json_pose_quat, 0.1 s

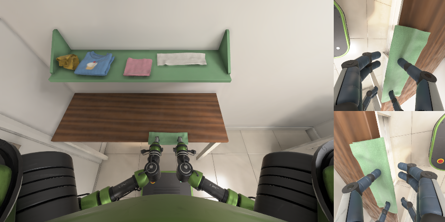R 338 -74 802, 51 6 -86, -86 7 -51, 36, tips 0 -27 145, 12 26 146, -12 27 147. L 339 56 801, 51 -7 -86, 86 6 51, 36, tips 0 27 145, 12 -27 146, -12 -27 146. Base. Camera 99 0 1617, 52 0 -85, 0 -100 0
{"right": {"position": [0.338, -0.074, 0.802], "rotation": [0.215, -0.662, 0.700, -0.159], "gripper": 0.036, "thumb": [0.000, -0.027, 0.145], "index": [0.012, 0.026, 0.146], "middle": [-0.012, 0.027, 0.147]}, "left": {"position": [0.339, 0.056, 0.801], "rotation": [0.218, 0.667, 0.696, 0.156], "gripper": 0.036, "thumb": [0.000, 0.027, 0.145], "index": [0.012, -0.027, 0.146], "middle": [-0.012, -0.027, 0.146]}, "base": [0.000, 0.000, 0.000]}

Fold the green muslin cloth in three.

{"right": {"position": [0.339, -0.076, 0.801], "rotation": [0.251, -0.655, 0.686, -0.195], "index": [0.012, 0.027, 0.146], "middle": [-0.012, 0.026, 0.147]}, "left": {"position": [0.339, 0.058, 0.801], "rotation": [0.251, 0.659, 0.682, 0.195], "gripper": 0.035, "thumb": [0.000, 0.026, 0.145], "index": [0.012, -0.026, 0.146]}}
